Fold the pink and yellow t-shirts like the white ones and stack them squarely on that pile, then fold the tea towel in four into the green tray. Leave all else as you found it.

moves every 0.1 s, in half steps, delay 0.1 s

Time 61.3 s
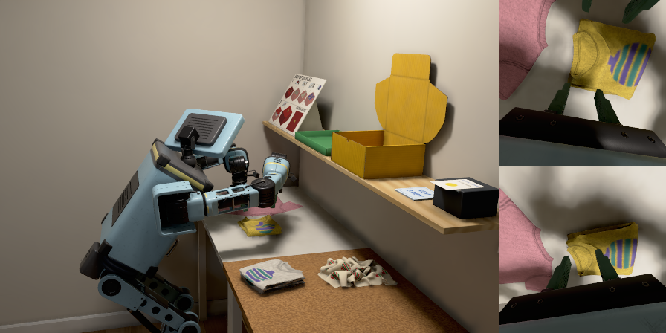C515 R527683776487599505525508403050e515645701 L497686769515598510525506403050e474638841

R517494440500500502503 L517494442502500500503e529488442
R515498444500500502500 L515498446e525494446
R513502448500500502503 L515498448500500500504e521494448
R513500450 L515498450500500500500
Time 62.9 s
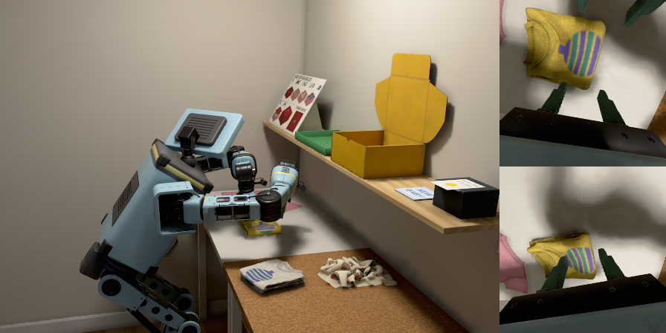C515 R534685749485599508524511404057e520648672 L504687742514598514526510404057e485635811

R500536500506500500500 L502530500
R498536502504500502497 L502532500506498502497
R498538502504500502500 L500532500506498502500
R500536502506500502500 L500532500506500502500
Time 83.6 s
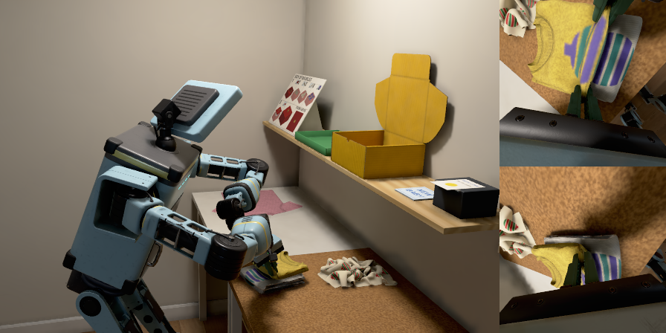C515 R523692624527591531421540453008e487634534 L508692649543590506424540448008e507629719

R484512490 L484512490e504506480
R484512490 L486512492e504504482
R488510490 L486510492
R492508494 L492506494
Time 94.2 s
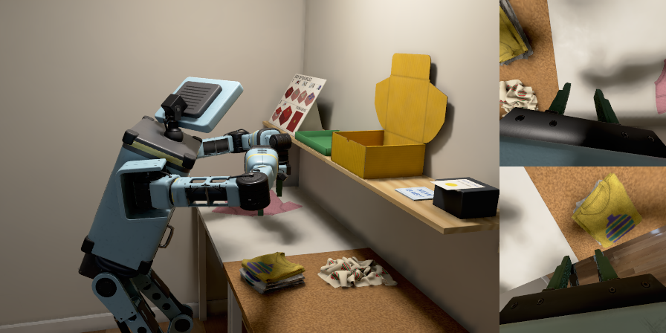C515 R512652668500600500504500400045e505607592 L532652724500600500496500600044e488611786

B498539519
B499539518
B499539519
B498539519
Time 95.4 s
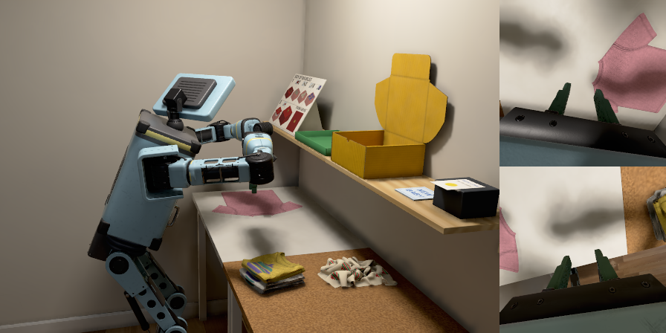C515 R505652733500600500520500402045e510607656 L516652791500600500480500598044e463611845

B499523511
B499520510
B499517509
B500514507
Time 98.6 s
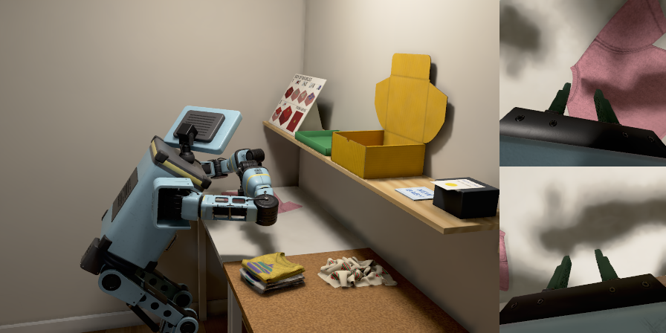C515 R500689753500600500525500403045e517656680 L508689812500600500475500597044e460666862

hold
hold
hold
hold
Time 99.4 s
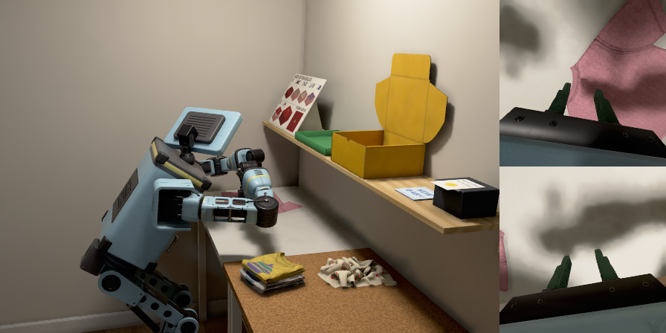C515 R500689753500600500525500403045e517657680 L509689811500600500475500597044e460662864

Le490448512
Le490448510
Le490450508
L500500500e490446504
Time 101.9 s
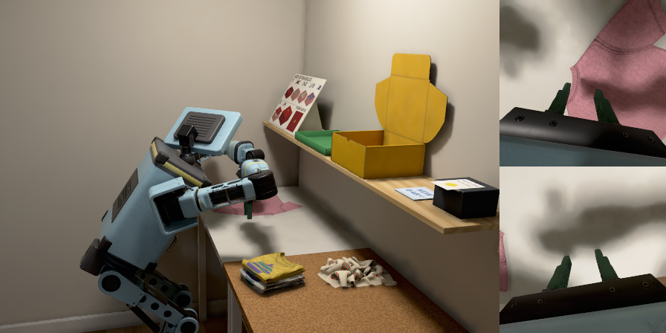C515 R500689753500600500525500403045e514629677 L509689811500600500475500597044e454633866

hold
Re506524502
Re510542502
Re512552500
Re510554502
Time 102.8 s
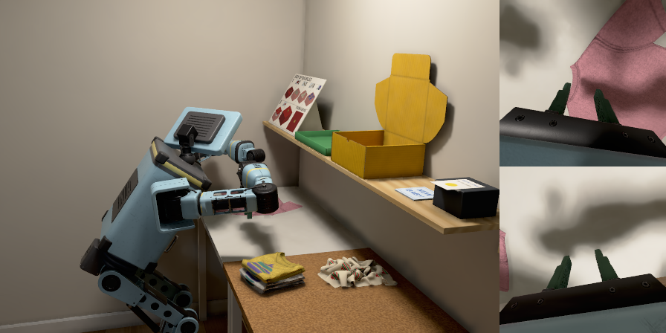C515 R500689754501600501525501403045e517643678 L510689812500600500475500597044e455633866

R497500540506500490500 L554504509502500504500
R495502546508500490500 L556504511502500504500
R493502552508500490500 L556504511504500504500
R493504558508500488500 L554508511504500506500e536502462
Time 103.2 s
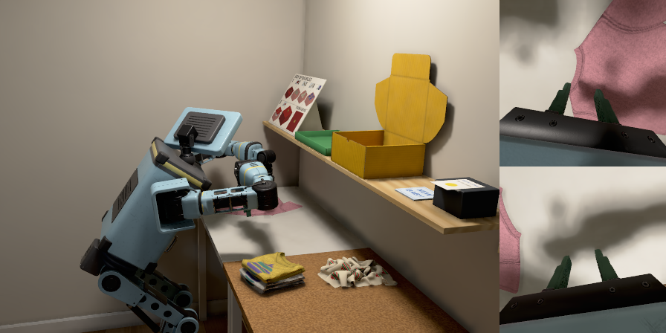C515 R499689763508600505525503403045e517642686 L522690814496600502475497597044e462635859

R493504562510498486500 L552510511504500506500e535504460
R491506564510498488500 L546508509502500504500e532506464
R489506566508500490500 L540510509502500504500e526508468
R489510568 L536512510
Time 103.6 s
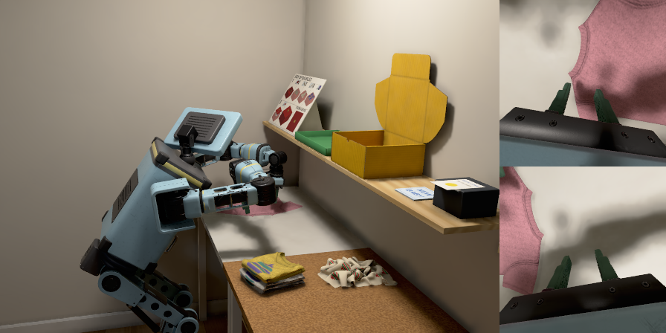C515 R498690776517598511526506404045e515641697 L533691816492600504475494597044e470636851

R487516568 L530516508
R487520568 L526518506
R487522566 L524520506
R487522564 L520518504
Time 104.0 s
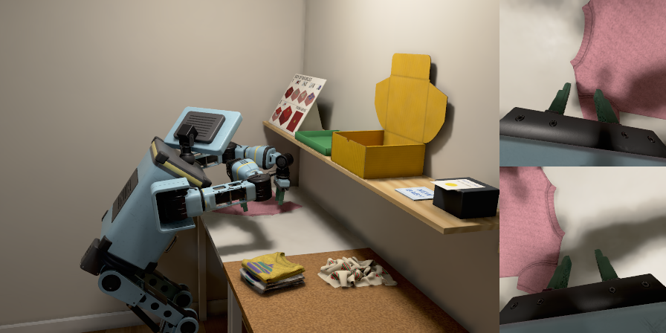C515 R496693791519597512526507404045e511642711 L539695817490599505475493597044e474638845

R487522558 L514518504
R489520552 L508518502
R493516542e480520534 L504514502
R494510522e488518522
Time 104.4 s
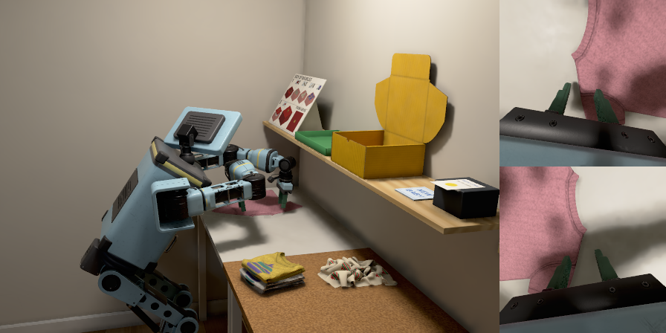C515 R493698804519597512526507404045e506645723 L543699818491599505475493597044e476641843

R498504506 L502502500
hold
hold
R500506500 L500506500
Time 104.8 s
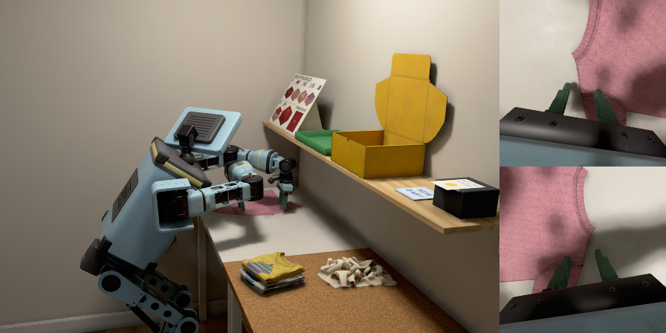C515 R493699807519597512526507404045e504647726 L543700818491599505475493597044e476642842

R500512500 L500514500
R500518500 L500520500
R500520500 L500522500
R500522500 L500522500
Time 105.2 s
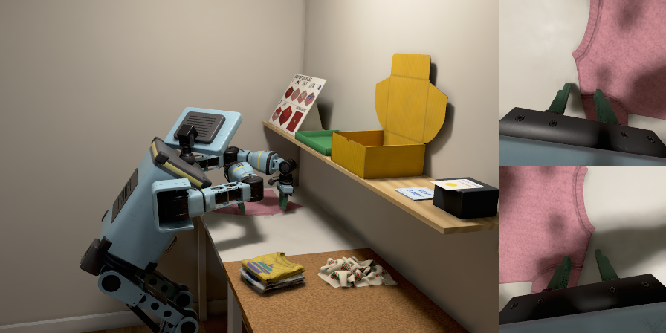C515 R493702807520597513526507404045e504649726 L543702818491599505475493597044e476643843

R498522500 L498520502e502502500
R500518500 L498518502
R500514500 L500514500
L500510498
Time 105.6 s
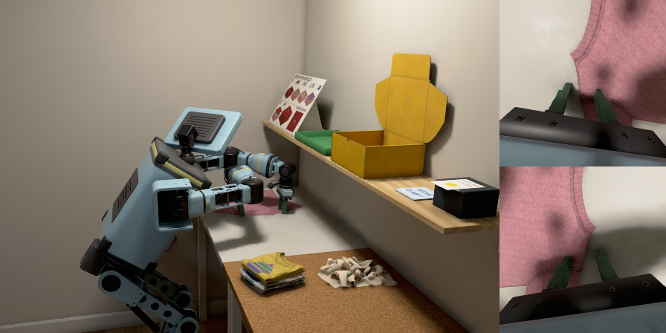C515 R493706807520597513526507404045e504651726 L543706818491599505475493597044e476644843

R500504500
hold
R500504500500500500500
R500504500500500500495 L500506500502500500496
R500504502 L500506502
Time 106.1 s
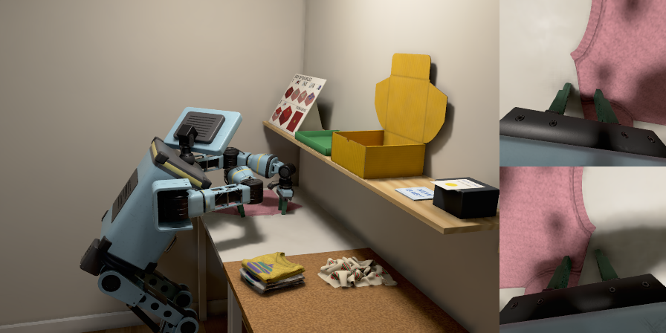C515 R493707807520597512526507404045e504651726 L543707818491600505475493597044e476645843

R498504504502500502491 L500506504502500502494
R498504508504500502500 L498506508
R498504508506500502495 L498506508502500502496
R498504508 L498506510
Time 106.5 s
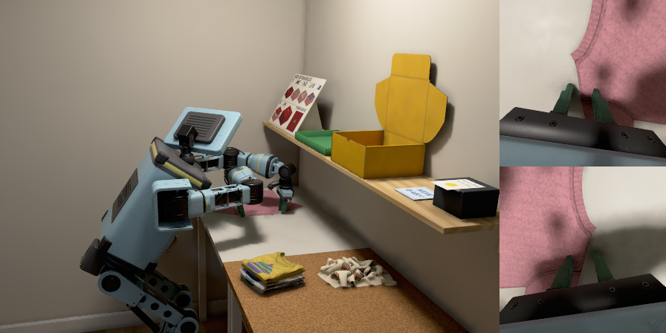C515 R493707807520597513526508404032e504651726 L543707818491599505476493597032e476645843

R498504508504498502494 L498506510504500500495
R496504510504498502500 L496506512
R498504510506500502495 L496506512504498502494
R498504510 L496506512
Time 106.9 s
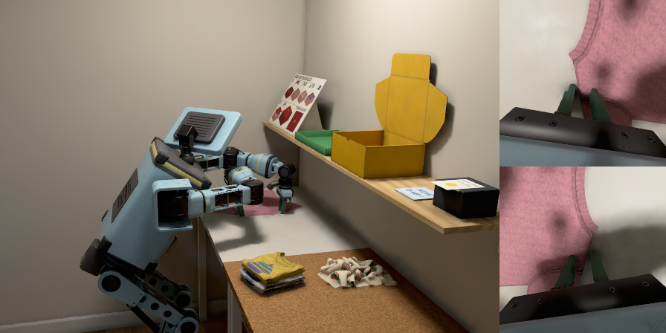C515 R492707808519597516526510404022e505652725 L543707819492599506476492597023e476645843

R498504510504500502495 L498506510504500502493
R498504510504500502500 L498506512
R498504510506500500492 L498504512504500502496
R498504510 L498504512
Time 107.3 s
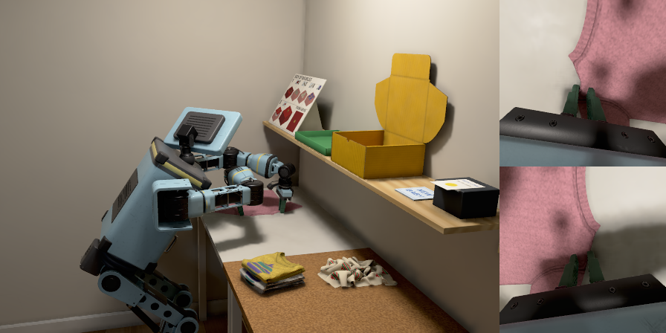C515 R492707809518597518526513404012e505652725 L542707821491599508476490597013e476645844

R498504508504498502494 L498506508502500502494
R498504510506498502495 L498506510502500502494
R498504510506500502500 L498504508504500502500
R500504508504500502495 L498504506
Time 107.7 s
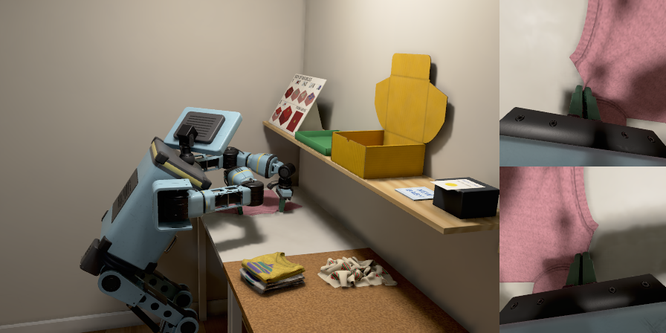C515 R491707811518596521527516405002e505653725 L542707822490599509476489596004e476645844

L498504504500500500495
hold
hold
hold
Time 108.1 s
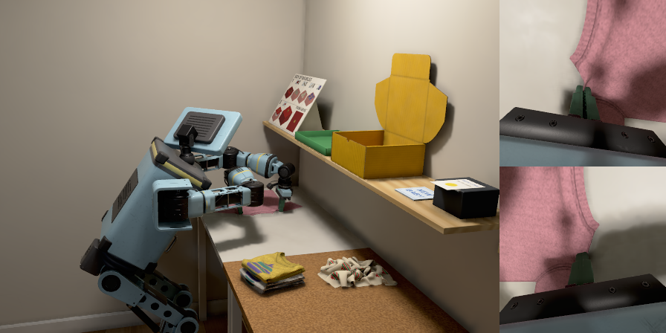C515 R491707811517596522527517405000e505653725 L542707823490599510475488596003e475645844

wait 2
R502498500500500500510
R502492500500500500514
R502488500
R502486498498500500512
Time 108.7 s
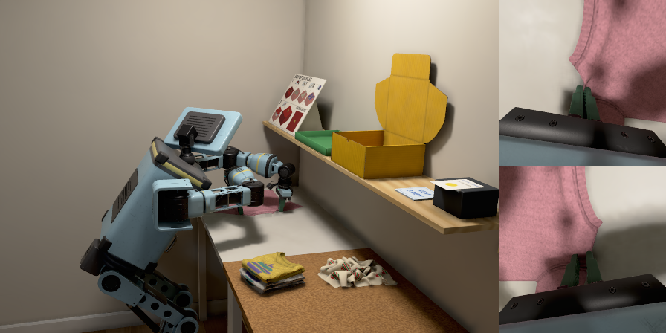C515 R491706811517596523527518405014e505653725 L542707823490599510475488596003e475645844

R502488494494500500500
R502490490490500502511
R504492486486502504500
R506494484486502504507
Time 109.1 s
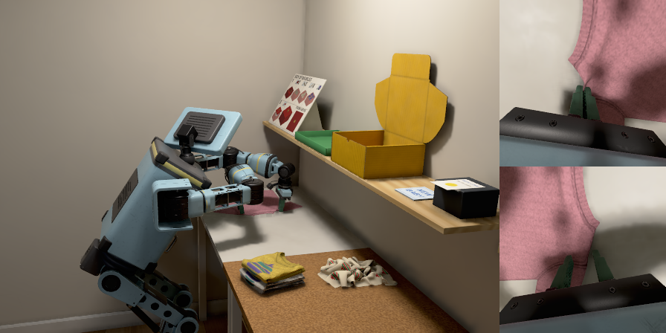C515 R492703810516597517526513404037e505651725 L542707823490599510475488596003e475645844

R506496484488500502500
R506498484490500502500
R504500490
hold
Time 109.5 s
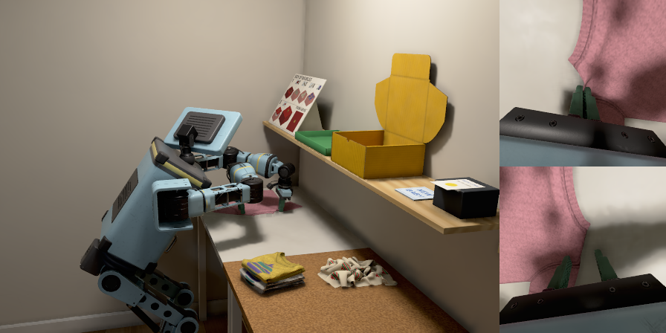C515 R493703806514599509526506403044e504650726 L542707823490599510475488596003e475644844

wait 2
R500500498 L502506496
R502500492 L504506492 B500503500
R506500486 L504504484 B500507500
R506502484 L506506480 B500510500
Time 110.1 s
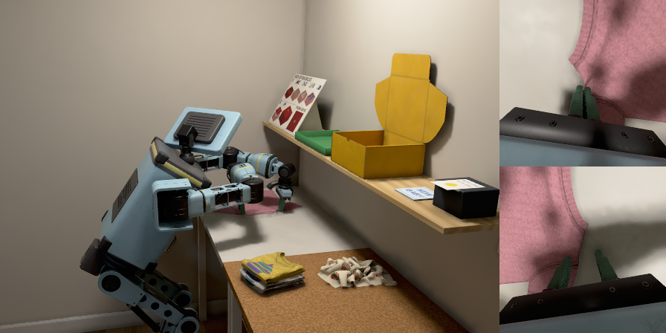C515 R493702805514599509525506403044e505650725 L542707823490599510475487596003e476645844

R506502480 L506506476 B500512500
R508500476 L508504474 B500513500
R508500476 L508506474 B500513500
R506500478 L506506478 B500512500
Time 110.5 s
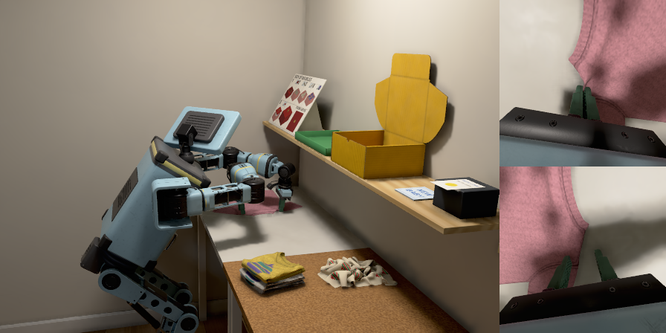C515 R493703806514599509525506403044e506650726 L542707823490599510475488596003e476645845

R506500482 L504504482 B500510500
R506500488 L504506486 B500507500
R502502494
hold
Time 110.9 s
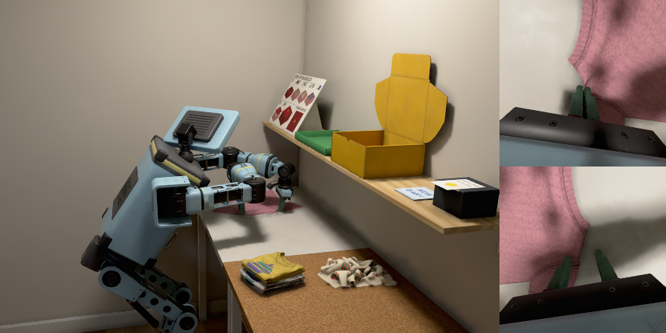C515 R493702806514599509525506403044e507650727 L542707823490599510476488596003e477645847

R502500498
hold
hold
R500502506498500500500 L500500500
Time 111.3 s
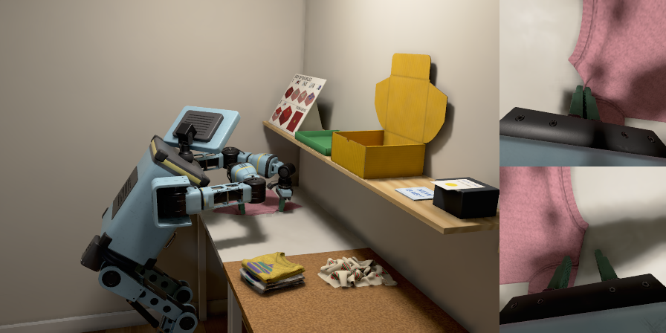C515 R493703806514599509525505403044e507650726 L542707823490599510475488596003e477645847

R498504514496500498500
R496506516494500498500
R494508514494500498500 L500502500
R498512510496502498500
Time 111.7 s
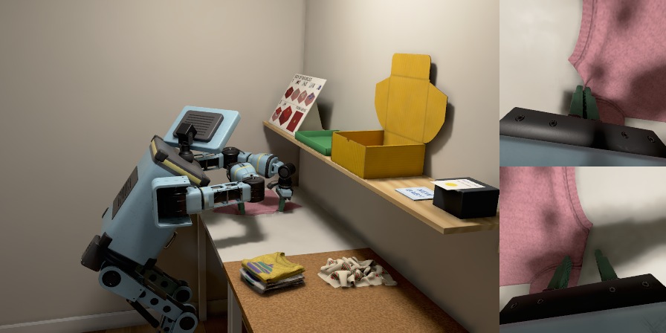C515 R492703808514599506525503403044e505650730 L542707823490599510476488596003e477645847

R498516508
R500518504498500500500
R500516502
hold
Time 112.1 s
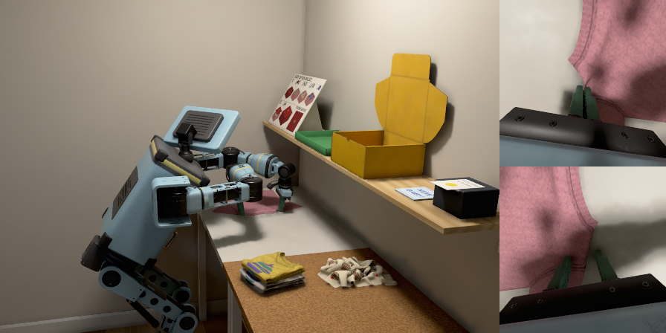C515 R492706810515599504525500403044e504651733 L542707823490599510475488596003e477645847

hold
hold
R498504502500500500496
R498504504500500500491
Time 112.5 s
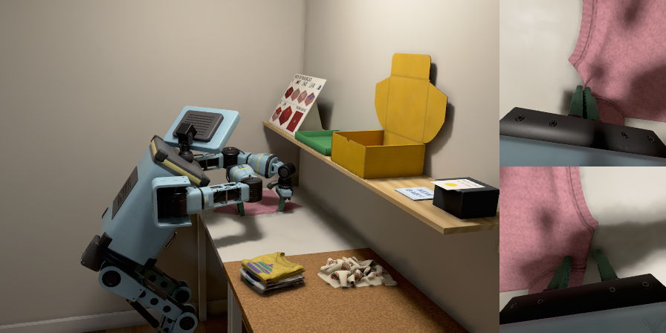C515 R492707810515599504525500403042e504652733 L542707823490599510475488596003e477645847

R498504504
R498504504498500500496
R498504506
R498504504500500500496
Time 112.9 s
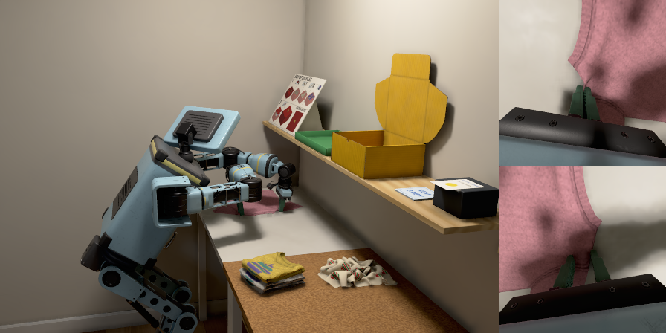C515 R492707811515599504525500403031e503652734 L542707823490599510476488596003e477645847

R500504504
R500504504500500500494
R498504506
R498504504498500500496
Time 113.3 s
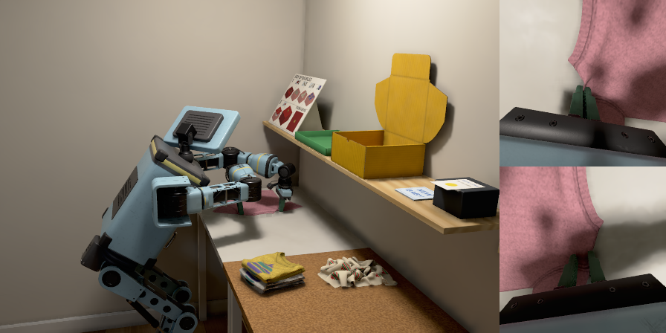C515 R492707812515599504525501403021e503652734 L542707823490599510476488596003e477645847

R498504504
R498506504500500500495
R498506506
R498504504
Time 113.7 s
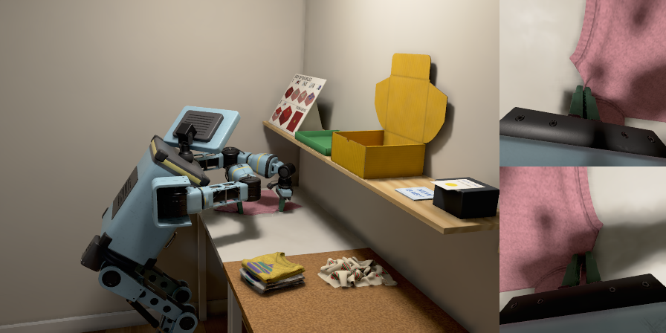C515 R491707813516599504525500403012e502652735 L542707823490599510476488596003e477645847

Re498516504
Re498532502
R500504502500500500494e496536504
R500506504500500500494e496526504
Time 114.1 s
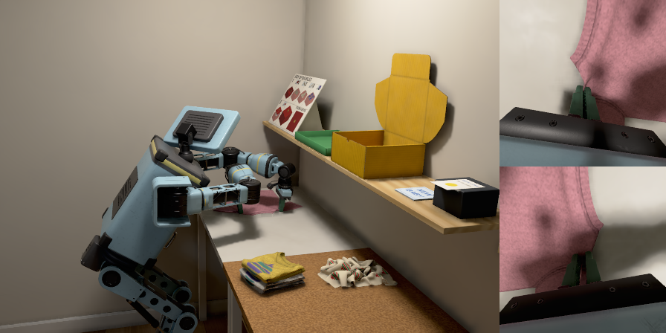C515 R491707813515599504525500403006e502655736 L542707823490599510476488596003e477645847

R498504506
R498504506
hold
hold
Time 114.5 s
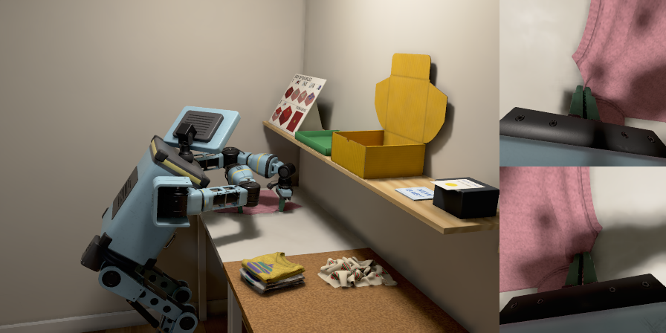C515 R491707814516599504525500403005e501657737 L542707823490599510476488596003e477646847

hold
R500502498 L502500498
R500498494 L502496494
R500496492 L502494492
R500494488 L502492488
R502494486 L502494486
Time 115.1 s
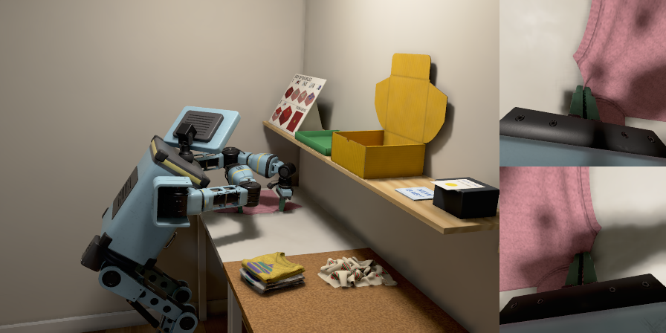C515 R491706814516599504525500403005e501657736 L542706822490599510476488596003e477645846

R504496482 L502498482
R502498480498498500500 L502500480498498498500
R502500476 L502500476496498498500
R504500472 L504500472494498498500
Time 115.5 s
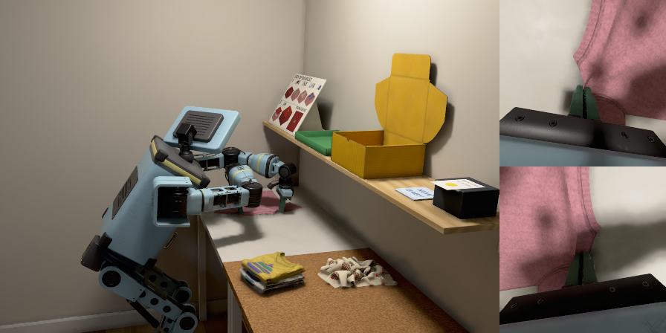C515 R491705810516599504525500403005e503657733 L542706818490599509475488596003e478645844

R504500468498500500500 L504500468
R504500464496498500500 L504500464496500500500
R503500460 L503500460494500498500
R503500454498500498500 L503500458494498498500e508500482
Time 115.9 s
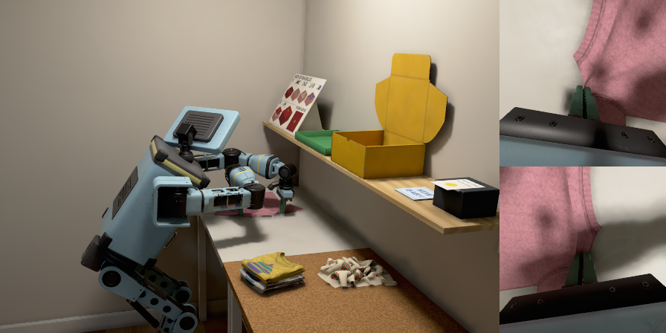C515 R492705803516599503526498403005e506657728 L543706811491599506474492596003e479646842

R503500450498500498500 L505500454494498498500e510496476
R505500448498498500500 L505498450494498498500
R505502446496498500500 L505500446
R505502442 L505500444496498498500
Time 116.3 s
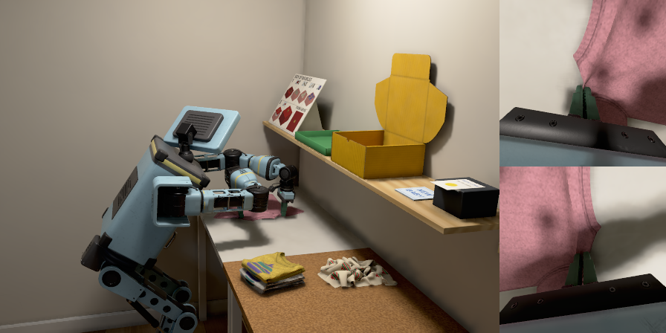C515 R493705792517599502527497404005e510657719 L544705801492600501473496596003e480646837

R505500438 L505500442494498498500
R505500436498498500500e515492444 L505500440494498498500
R505500436e513472446 L505500438496498498500
R507500436496500498500e513472442 L505500438496500498500
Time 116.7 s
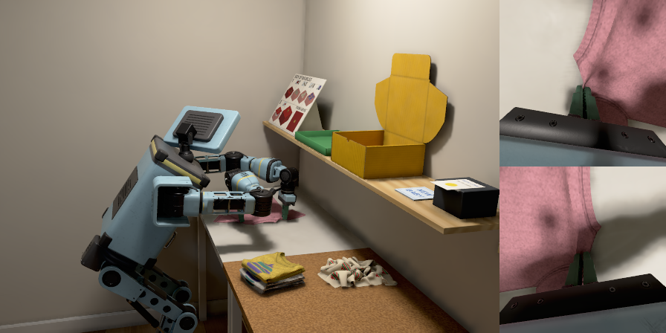C515 R493706779517599500528495404005e513657707 L545705789493600498471500596003e482647829

R505500434 L505500440494500498500
R505500436498498500500 L505500440
R505500438498498500500 L505500440496498498500e507498450
R505500440 L505500444496498498500
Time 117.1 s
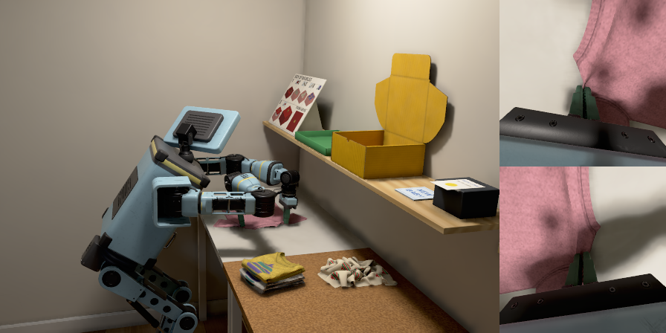C515 R494705765518598499528494404005e515654694 L545706775494600495471503596003e484648820

R505500444498500500500 L505500448496498498500
R505502450 L503502454
R503500458498500500500 L505500460
R502500474 L504500476498500500500
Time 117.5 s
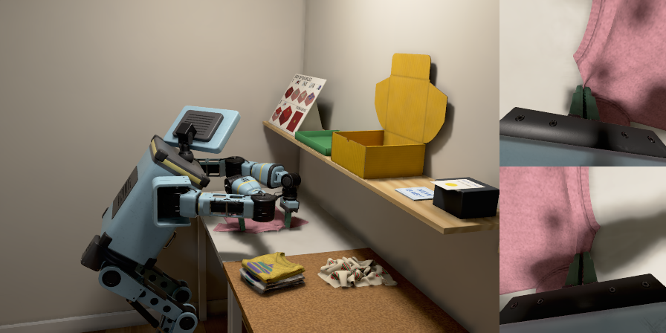C515 R495706753519598498529493405005e514654682 L546706764495600492470506595003e484649810

L500500492
hold
hold
hold
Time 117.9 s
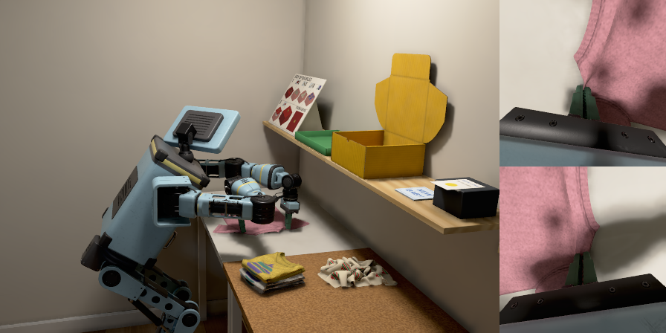C515 R496706749519598498529492405004e514654679 L546706761495599491470507595003e484649806

hold
B500497500
B500491500
B500485500
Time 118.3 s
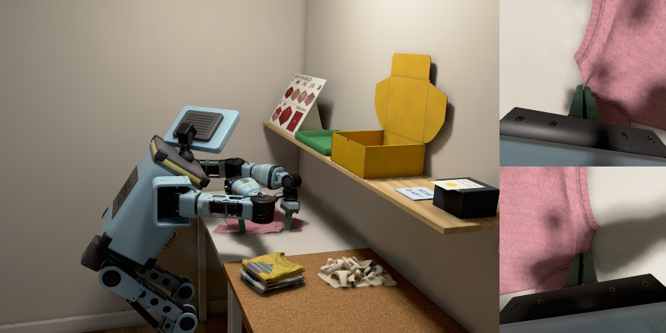C515 R496706749519598498529492405005e514654678 L546706760495599491470507595003e484649806

B500480500
B500475500
B500471500
B500468500
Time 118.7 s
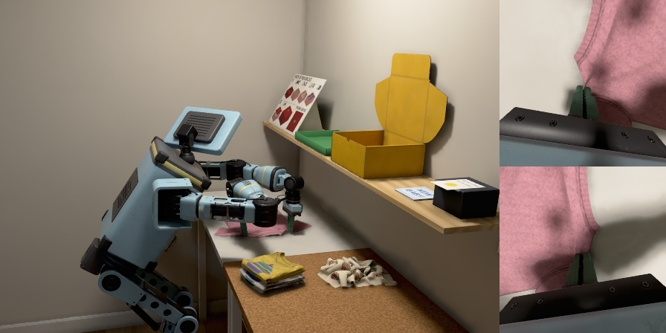C515 R498706740519598498529492405004e516654670 L549706751495599491470507595003e486649798

B500466500
B500465501
B500465501
B500466500
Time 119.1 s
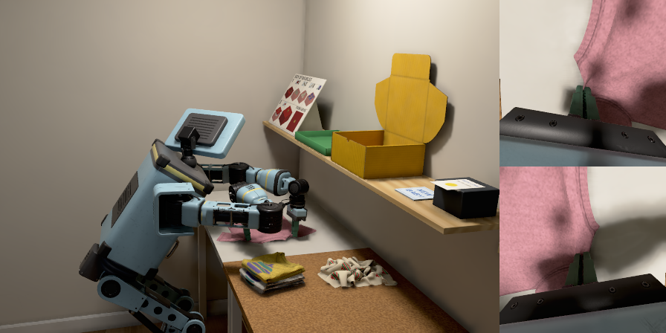C515 R502706725519598498529492405004e520654656 L552706736495599491470507595003e489649784

B500468500
B500471500
B500474500
B500479500
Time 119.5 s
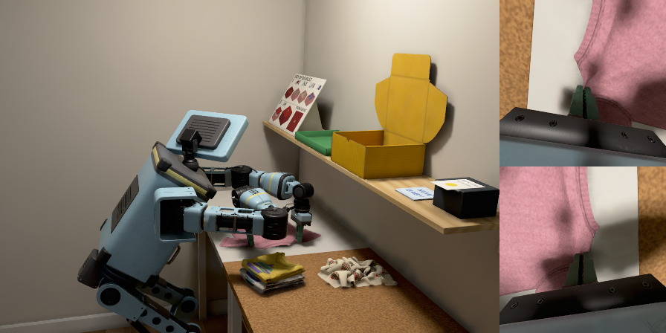C515 R505706712519598498529493405005e523654642 L556706723495599492470507595003e493649770

B500485500
B500491500
hold
hold
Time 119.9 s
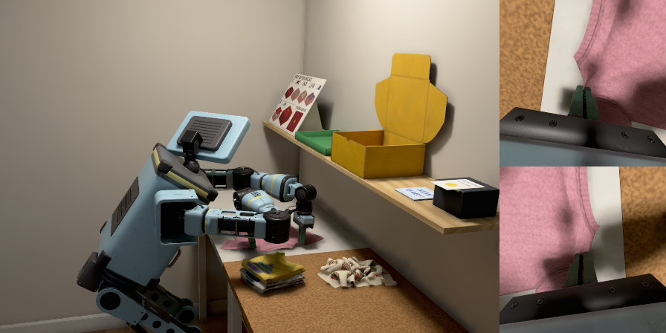C515 R507706706519598498529493405005e525654635 L557706717495599492470506595003e495649763

hold
hold
hold
R502500494500500500512 L500500498500500500513
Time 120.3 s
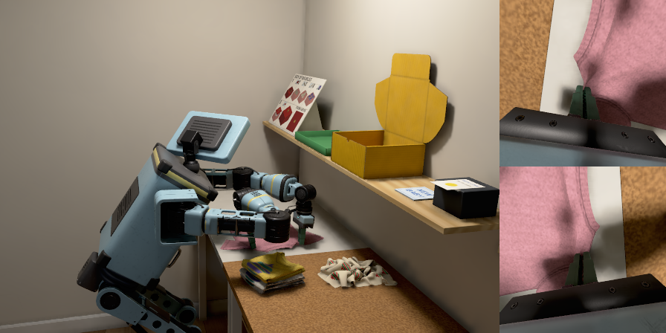C515 R507706706519598498529492405004e525654636 L557706718495599491470507595003e495649763

R502500490
R502500492
hold
hold
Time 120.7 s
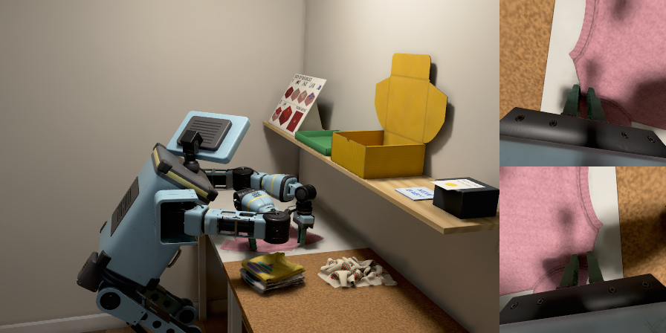C515 R507706705519598498529492405016e525654634 L557706717495599491470507595016e495649763

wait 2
R500498498500500500509 L500498500500500500509
R502498494500500500518 L500498502500500500518
R502496494 L500496502
R500494498500500500505 L500494504500500500508
